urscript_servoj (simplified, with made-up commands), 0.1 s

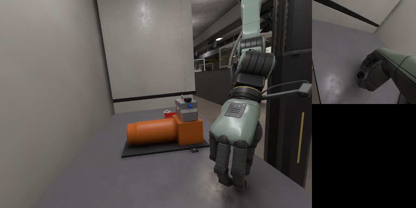R joints -73 30 55 -16 -50 27, 304 656 31, 0 0 -100, 60 80 0, 36, tips 19 28 148, 31 84 150, 8 83 150, -13 49 79. Torso joints 771. Camera 391 964 260, 27 -94 -19, -96 -26 -10
servoj([-1.2771, 0.5192, 0.9534, -0.2750, -0.8772, 0.4636])
rq_move(175)
set_thumb([0.019, 0.028, 0.148])
set_index([0.031, 0.084, 0.150])
set_middle([0.008, 0.083, 0.150])
set_ring([-0.013, 0.049, 0.079])
set_torso([0.771])

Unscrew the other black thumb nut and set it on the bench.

servoj([-1.2759, 0.4869, 1.1082, -0.2867, -1.0115, 0.4875])
set_middle([0.008, 0.084, 0.149])
